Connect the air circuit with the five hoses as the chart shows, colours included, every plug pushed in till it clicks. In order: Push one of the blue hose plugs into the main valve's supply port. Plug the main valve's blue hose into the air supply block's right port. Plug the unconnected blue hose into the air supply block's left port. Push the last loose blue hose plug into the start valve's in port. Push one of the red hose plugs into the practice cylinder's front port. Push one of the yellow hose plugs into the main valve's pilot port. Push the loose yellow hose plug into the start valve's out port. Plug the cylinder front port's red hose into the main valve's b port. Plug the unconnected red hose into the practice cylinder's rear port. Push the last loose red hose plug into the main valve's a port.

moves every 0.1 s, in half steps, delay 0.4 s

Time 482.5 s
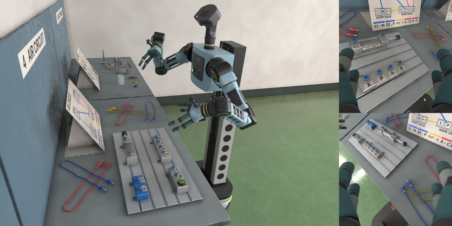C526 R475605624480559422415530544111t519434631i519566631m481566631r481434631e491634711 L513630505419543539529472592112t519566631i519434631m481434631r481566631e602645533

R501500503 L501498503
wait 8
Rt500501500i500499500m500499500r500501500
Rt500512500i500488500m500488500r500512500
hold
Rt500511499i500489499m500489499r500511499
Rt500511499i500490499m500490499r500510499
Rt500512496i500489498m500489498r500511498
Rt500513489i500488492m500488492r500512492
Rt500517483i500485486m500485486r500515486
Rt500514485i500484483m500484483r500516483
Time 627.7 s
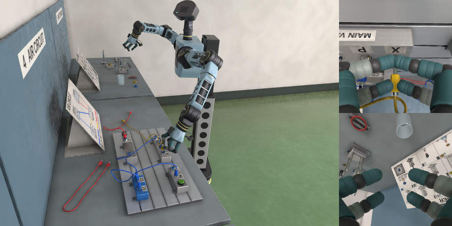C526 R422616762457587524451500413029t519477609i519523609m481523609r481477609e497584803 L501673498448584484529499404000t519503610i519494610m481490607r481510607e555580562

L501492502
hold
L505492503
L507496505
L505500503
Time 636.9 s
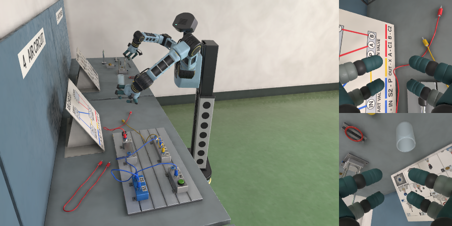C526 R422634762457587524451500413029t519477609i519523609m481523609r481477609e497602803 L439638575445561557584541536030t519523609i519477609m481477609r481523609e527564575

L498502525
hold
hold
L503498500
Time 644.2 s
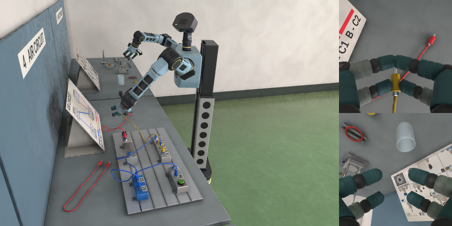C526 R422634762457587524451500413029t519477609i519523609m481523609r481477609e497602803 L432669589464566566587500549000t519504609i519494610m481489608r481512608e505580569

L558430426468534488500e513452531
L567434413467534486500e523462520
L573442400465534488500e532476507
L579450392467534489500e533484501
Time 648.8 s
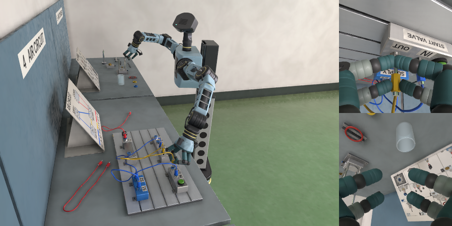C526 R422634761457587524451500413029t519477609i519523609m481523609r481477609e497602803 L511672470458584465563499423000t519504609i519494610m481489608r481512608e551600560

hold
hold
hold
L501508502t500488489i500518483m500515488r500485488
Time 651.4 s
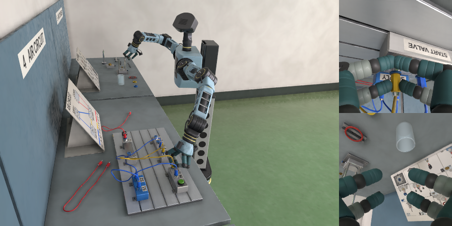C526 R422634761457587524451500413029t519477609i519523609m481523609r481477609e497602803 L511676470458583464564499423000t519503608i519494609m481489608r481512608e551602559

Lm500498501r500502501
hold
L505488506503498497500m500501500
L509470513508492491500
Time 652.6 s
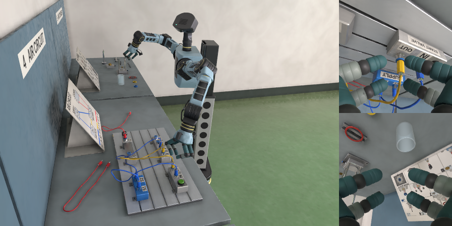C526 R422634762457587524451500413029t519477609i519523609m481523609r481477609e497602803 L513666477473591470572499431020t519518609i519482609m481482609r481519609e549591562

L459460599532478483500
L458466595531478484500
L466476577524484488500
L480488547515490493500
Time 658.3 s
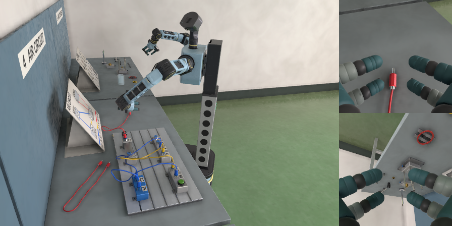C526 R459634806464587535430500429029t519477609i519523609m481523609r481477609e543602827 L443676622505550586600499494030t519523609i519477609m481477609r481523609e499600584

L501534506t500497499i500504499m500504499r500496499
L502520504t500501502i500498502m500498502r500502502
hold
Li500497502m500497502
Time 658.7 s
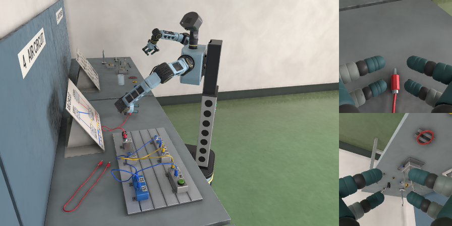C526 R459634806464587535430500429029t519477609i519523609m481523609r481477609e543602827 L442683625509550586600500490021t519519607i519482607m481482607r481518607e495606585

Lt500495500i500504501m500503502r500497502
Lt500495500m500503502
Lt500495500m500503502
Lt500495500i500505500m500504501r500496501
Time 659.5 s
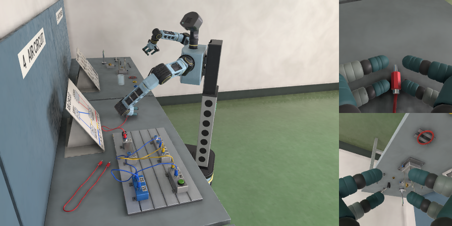C526 R459634806464587535430500429029t519477609i519523609m481523609r481477609e543602827 L442686625508551586599501490013t519514609i519485609m481485608r481515608e493607586

Lt500495500i500505500
Lt500500499i500501499m500501500r500499500
Lt500498497i500505495m500506497r500494497
Lt500494494i500510491m500511493r500489493
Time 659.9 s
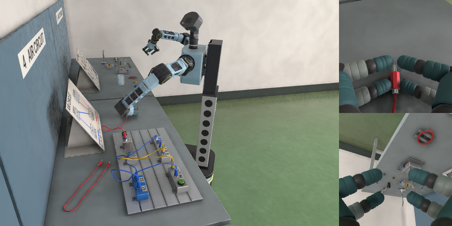C526 R459634806464587535430500429029t519477609i519523609m481523609r481477609e543602827 L442686625508551586599501490001t519508609i519491609m481487609r481513608e493607586

Lt500492493i500513489m500515490r500485490
Li500511490m500514490
hold
Lr500487491
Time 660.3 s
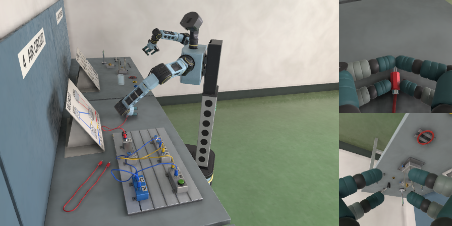C526 R459634806464587535430500429029t519477609i519523609m481523609r481477609e543602827 L442686626508551586599501490000t519506608i519494607m481488608r481512607e493607586

L506498499
L506482499496504499500
L506460499489510502500
L506430494481518504500
L507408486472522505500r500487490
L511400473467526507500
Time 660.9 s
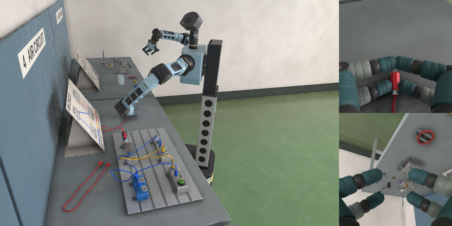C526 R459634806464587535430500429029t519477609i519523609m481523609r481477609e543602827 L442686626508551586599501490000t519505607i519495607m481488607r481511607e494606586

L511402462464528507500
L514412451466528508500
L513418441464528510500
L514428432466528511500
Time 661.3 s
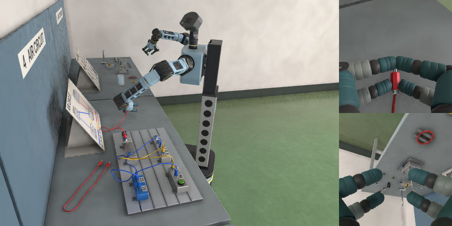C526 R459634806464587535430500429029t519477609i519523609m481523609r481477609e543602827 L442675624515561578598501480000t519505607i519495607m481488608r481511607e497595586

L513434427465528513500
L514446422467528514500
L513454424469526513500
L509470443480520508500
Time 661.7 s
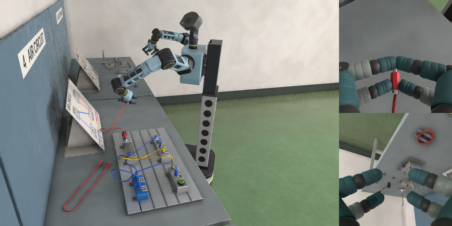C526 R459634806465587535430500429029t519477609i519523609m481523609r481477609e543602827 L444661615522576561594501465000t519505607i519495607m481488608r481511607e500581590

hold
hold
hold
hold
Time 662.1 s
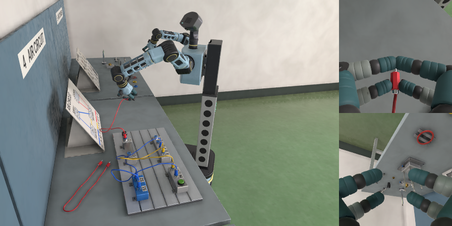C526 R459634806464587535430500429029t519477609i519523609m481523609r481477609e543602827 L446652602523587543587501451000t519505607i519495607m481488608r481511607e503575593

L503498502499500502500
hold
hold
hold
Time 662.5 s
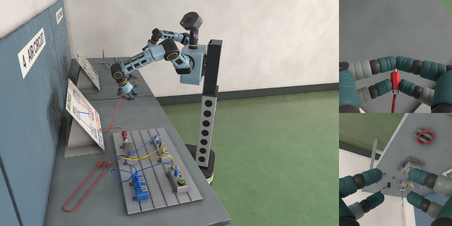C526 R459634806464587535430500429029t519477609i519523609m481523609r481477609e543602827 L446651600524589540586500449000t519505607i519495607m481488608r481511607e503574593

hold
B502494509
B507484525
B513473544
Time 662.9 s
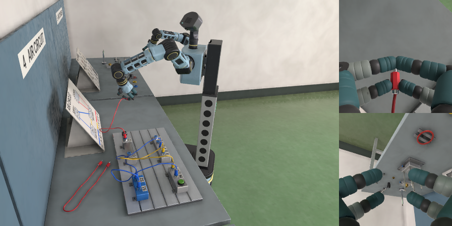C526 R459634806464587535430500429029t519477609i519523609m481523609r481477609e543602827 L446651600523589539586501449000t519505607i519495607m481488608r481511607e503574593

B517465557
B519461563
L502498501 B519462561
B516468552
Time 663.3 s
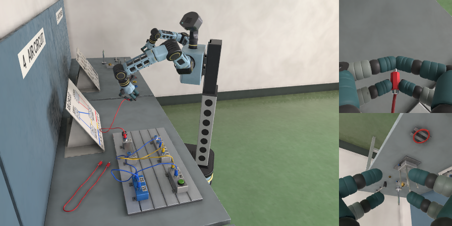C526 R452633805462587533435500424029t519477609i519523609m481523609r481477609e533602831 L452652598520589541589501454000t519505607i519495607m481488608r481511607e509574596

B511478537
B505489518
hold
hold
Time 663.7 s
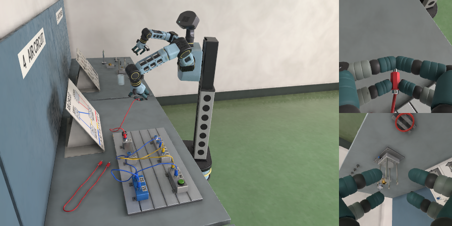C526 R432634803458587526447500415029t519477609i519523609m481523609r481477609e513602840 L464651599514589543595500468000t519505607i519495607m481488608r481511607e520574603

hold
hold
hold
hold
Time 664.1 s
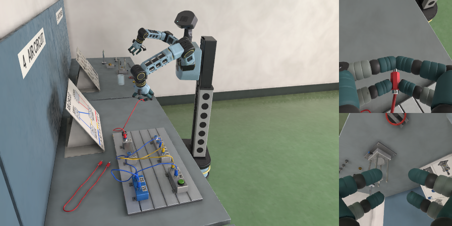C526 R427634801456587524451500413029t519477609i519523609m481523609r481477609e502602843 L469651598512589544596501473000t519505607i519495607m481488608r481511607e525574607

hold
hold
L513490473490508504500
L524480442480518507500
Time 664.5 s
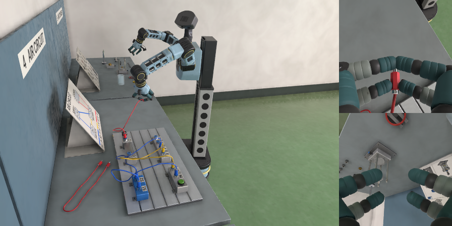C526 R426634801457587524451500413029t519477609i519523609m481523609r481477609e502602843 L468651598512589544596500473000t519505607i519495607m481488608r481511607e525574607

L535476415469524511500
L540478402466528513500
L543484397463528516500
L543490394463530516500
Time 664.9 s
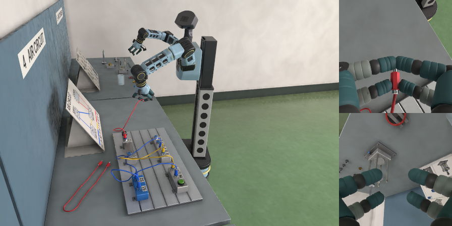C526 R427634801457587524451500413029t519477609i519523609m481523609r481477609e502602843 L470650595512591540595501469000t519505607i519495607m481488608r481511607e526573608

L540496394463530516500
L539500395465530517500
L537506396465530520500
L539512398466530522500
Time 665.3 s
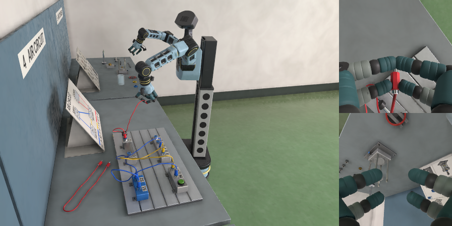C526 R427634801457587524451500413029t519477609i519523609m481523609r481477609e502602843 L475648580509597523590502456000t519505607i519495607m481488608r481511607e530572609

L537518402467528523500
L534522407468528525500
L530528416470528526500
L527530421470530529500
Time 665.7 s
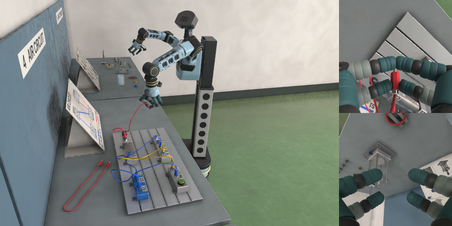C526 R427634801457587524451500413029t519477609i519523609m481523609r481477609e502602843 L482649559499600500580501440000t519505607i519495607m481488608r481511607e538572608

L524536429470530529500
L520538438471530530500
L516542449474528531500
L513544460476528531500
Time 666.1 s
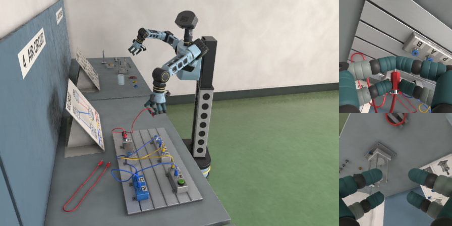C526 R427634801457587524451500413029t519477609i519523609m481523609r481477609e502602843 L486653546485598487570501429000t519505607i519495607m481488608r481511607e543575606

L508540472480524528500
L504534483483520523500
L502520493489512515500
hold
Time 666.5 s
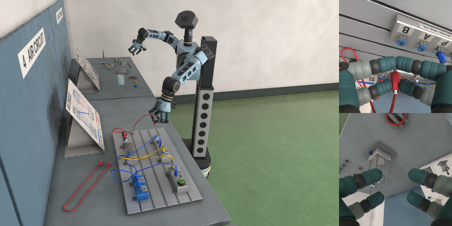C526 R427634801457587524451500413029t519477609i519523609m481523609r481477609e502602843 L489660534463590476555501416000t519505607i519495607m481488608r481511607e554584604

hold
hold
hold
L507508505
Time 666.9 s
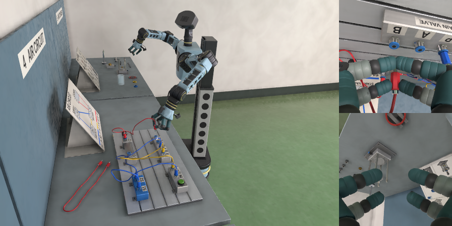C526 R427634801457587524451500413029t519477609i519523609m481523609r481477609e502602843 L489665532452584474547500412000t519505607i519495607m481488608r481511607e558590603

L509516508498500501500
L508526509
L508530509
L505526506
L504520505
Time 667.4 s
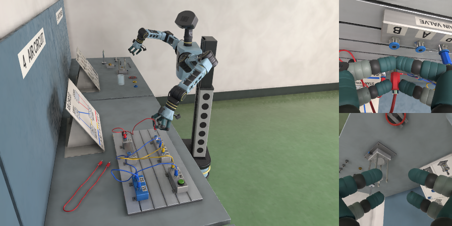C526 R427634801457587524451500413029t519477609i519523609m481523609r481477609e502602843 L489666532452584474547499412000t519505607i519495607m481488608r481511607e559590603

L501514502
L501512502
L503510500
L504508502
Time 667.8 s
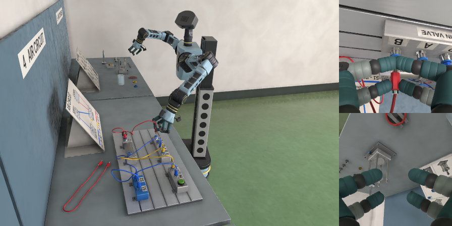C526 R427634801457587524451500413029t519477609i519523609m481523609r481477609e502602843 L490670533451583473547499412000t519505607i519495607m481488608r481511607e559591602

hold
L501502502
L501500502
hold
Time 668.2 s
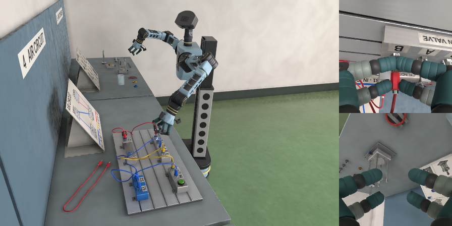C526 R427634801457587524451500413029t519477609i519523609m481523609r481477609e502602843 L490673533451583473547499412000t519505607i519495607m481488608r481511607e558592602

hold
L501508502t500493494i500512490m500515489r500486489
L500518500t500492493i500512489m500516488r500485488
L498526501m500516487
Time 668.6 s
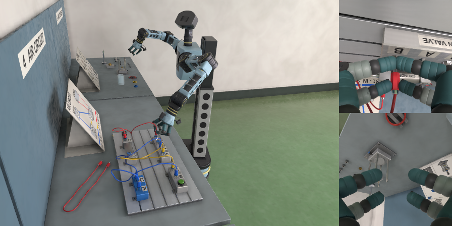C526 R427634801457587524451500413029t519477609i519523609m481523609r481477609e502602843 L490673533451583473547499412000t519505607i519495607m481488608r481511607e558593602

L497528500i500513488
L497530500r500485488
L496532498m500515488
L497528497
